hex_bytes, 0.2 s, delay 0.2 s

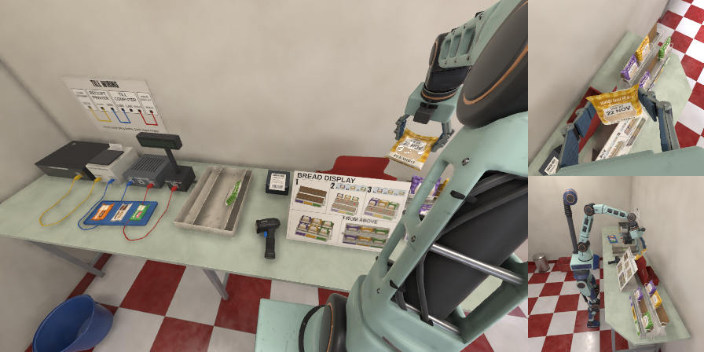R 490 310 484, 41 88 24, 62 -8 -78, 89. Base. Camera 726, 0 70 72, 100 0 0

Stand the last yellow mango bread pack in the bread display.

8E6A4E99189285175E5B5800800800
